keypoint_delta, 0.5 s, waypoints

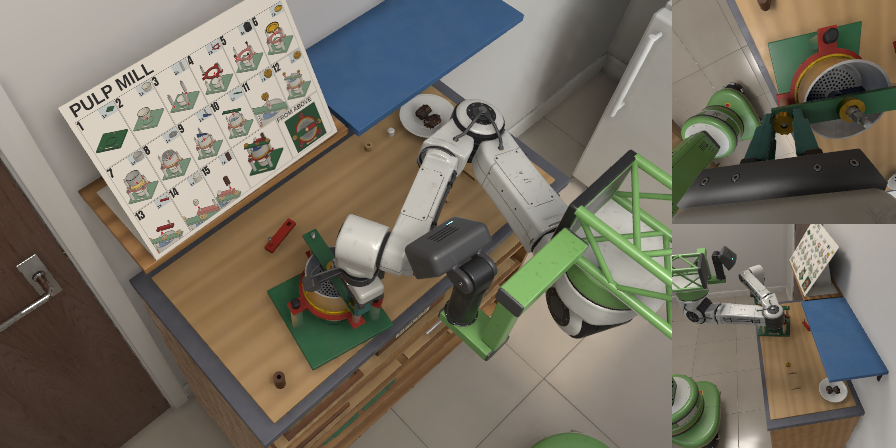R 43 1156 548, 0 100 0, -49 0 87, 27. Base. Camera 1359, 0 85 53, 100 0 0

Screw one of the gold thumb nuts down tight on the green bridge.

R500500500469500522532500477 B500500500
